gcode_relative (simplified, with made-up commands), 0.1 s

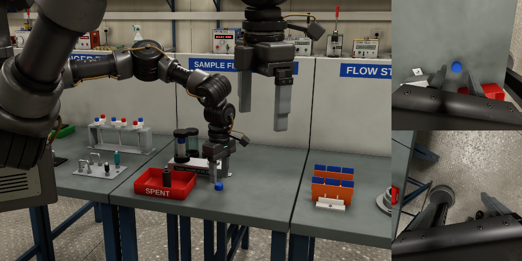R 467 -427 399, 0 0 -100, 0 -100 0, 110. L 620 90 43, 0 0 -100, -89 -45 0, 46. Base. Camera 126 -1021 591, 33 89 -31, 93 -36 -2

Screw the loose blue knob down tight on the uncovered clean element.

T2 G91 G1 X-0.3 Y0.2 Z-5.2
